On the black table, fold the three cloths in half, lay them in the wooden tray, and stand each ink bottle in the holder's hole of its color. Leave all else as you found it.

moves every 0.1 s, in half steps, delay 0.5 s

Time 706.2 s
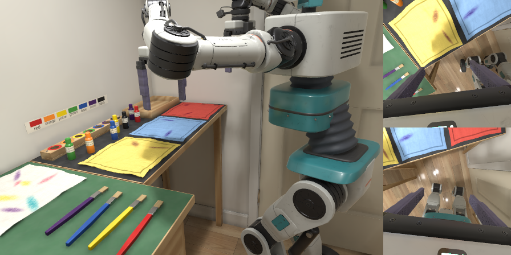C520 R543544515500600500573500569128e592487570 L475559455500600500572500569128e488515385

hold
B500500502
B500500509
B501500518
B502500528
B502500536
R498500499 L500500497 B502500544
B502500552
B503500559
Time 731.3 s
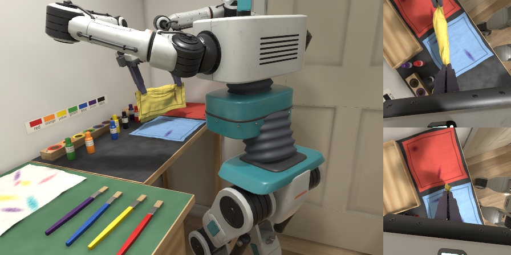C520 R481562557517597518567502426003e543492558 L447562527520596521567502426002e419497438

R485494568506486505500 L502496554505486504500
R484496567505486507500 L501498552503486505500
R482498566505486507500 L501498552505486507500e519484539
R482500568506486508500 L501498555506486508500e522482539
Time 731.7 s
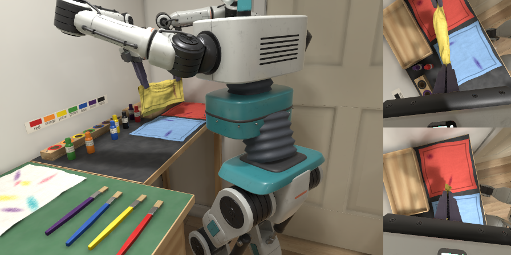C520 R478560572512597522574506433003e545493560 L447560538515595526574506433002e422493446

R482500568508484509500 L501498555508484509500e522484539
R482500568508484512500 L501500555510484510500
R478500567507486514500 L499500554510484513500
R476500566509484515500 L499500554509484515500
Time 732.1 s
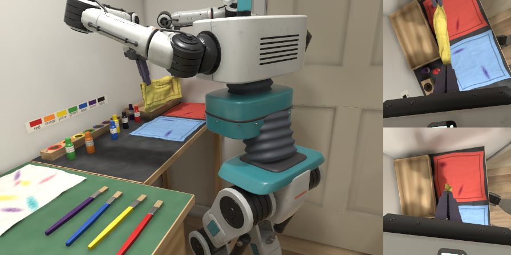C520 R475559585507597525580510440003e545495561 L448559548510595529580510440002e425490456

R474500566510484516500 L495500556510486516500
R471500567510486519500 L490500556510488519500
R466498560511490522500 L480500553509490520500e537488541
R461498553512492523500 L472500550511492522500e534488534
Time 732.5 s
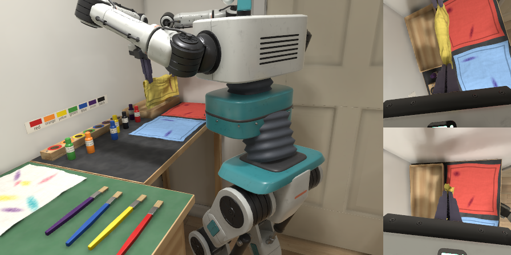C520 R471559600496595530585519450003e547497564 L448559560498594535585520451002e430488465

R457502545512496523500 L463500542512496523500
R454504537511500525500 L457504537511498525500
R453508531512500526500 L455508533511500525500
R455510530512500526500 L455512530511500525500
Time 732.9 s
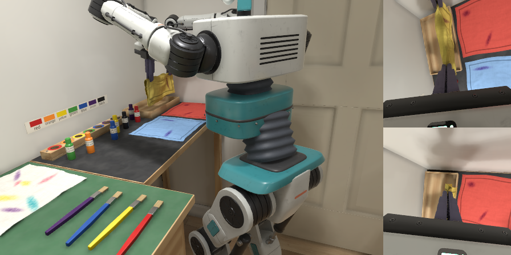C520 R464559614480591536586534461003e549501566 L445559573483590540585534460002e438485474

R453514529511500525500 L454514527511500525500
R454518527511500525500 L454518524511500525500e497526516
R454528524511500525500 L455528523511500525500e486546514
R457536521509498523500 L458536520511500522500e486550514
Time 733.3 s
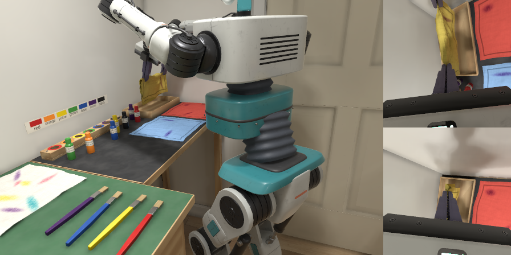C520 R455560623464583543579552466003e550505568 L436560581466582546578552466002e442486479

R466538516509498518500 L466538516509500518500e488546511
R478532511507500514500 L477532509505500512500e488542508
R486524504 L488524505505500507500
R493516502502500504500 L493514502
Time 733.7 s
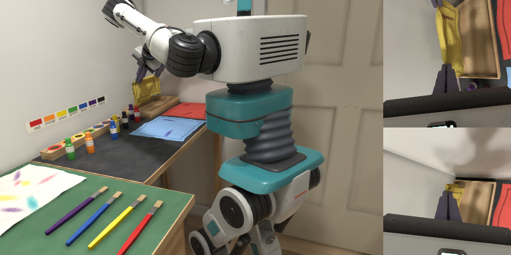C520 R444566629449570549566569471003e548511568 L426566587451569553566569471002e441492483

L497506500500500503500
L500502500
hold
hold
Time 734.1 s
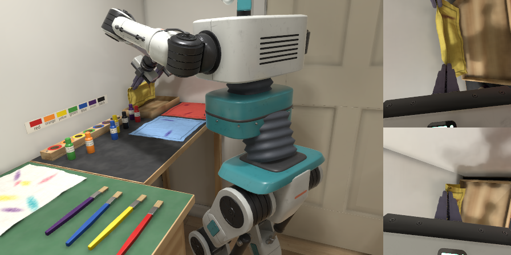C520 R439572631443564551561575474003e546517568 L421572589446563556561575474002e439500485

hold
hold
hold
hold
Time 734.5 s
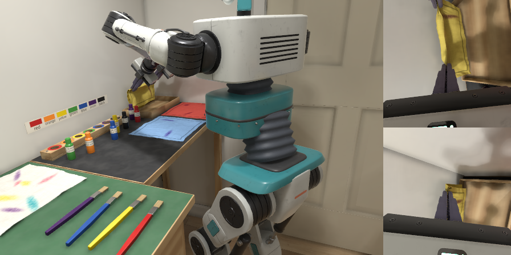C520 R439573631443564552560576474003e546518568 L421573589445563556560576474002e439501485

hold
hold
hold
hold
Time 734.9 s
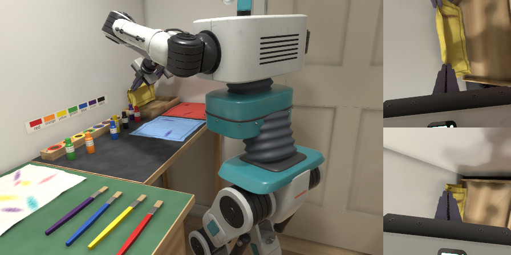C520 R439572631443564552560575474003e546518568 L421573589445563556560576474002e439501485

hold
hold
hold
hold
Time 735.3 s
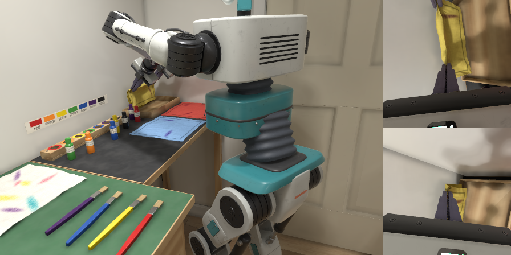C520 R439572631443564552560575474003e546518568 L421573589445563556560576474002e439501485

R503502500 L501500498
R507502498498500499500 L505502497500500497500
R512504495498500496500 L512504495498500496500
R518508491498500496500 L519508492498500496500
R523516491497500495500 L523514491497500495500
R526522490496500492500 L526522490496500492500
R526526490496500492500 L526526490496500492500
R522526489496500492500 L523528488496500492500
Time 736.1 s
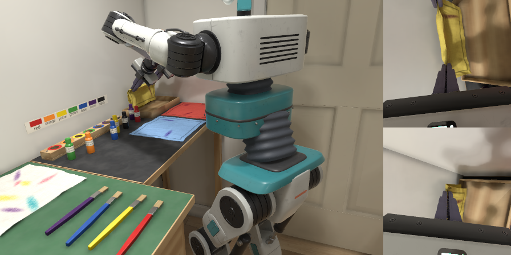C520 R440573630444565551561574473003e548517568 L422573588447564555561574473002e439501485

R523528491496500492500 L522528489496500492500
R522530489496500492500e506494502 L522528489496500492500
R518526491498500493500e504494501 L519526492498500493500
R514518493497500495500e503504503 L515520494497500495500
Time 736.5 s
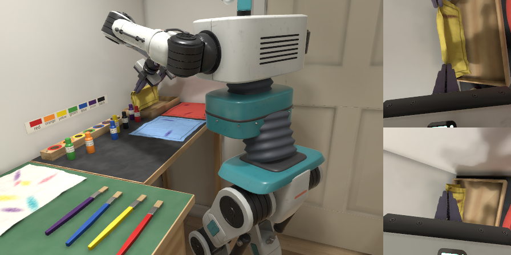C520 R445577628447568550565571472003e551516571 L427577587450567554565571472002e439502485

R509514495e503504503 L511514496498500496500
R505510497500500497500 L507508498
R503502500
hold
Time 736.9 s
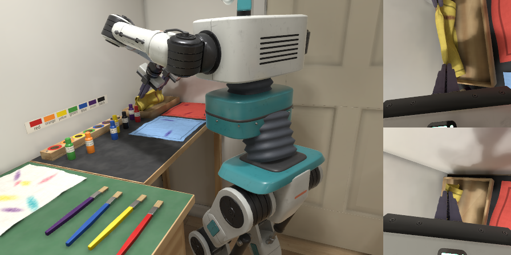C520 R450583626451572548569566470003e553516571 L432583584454572552569566470002e438504485

hold
hold
R503502500498500499500 L501502498498500499500
R507506498 L505506497498500496500
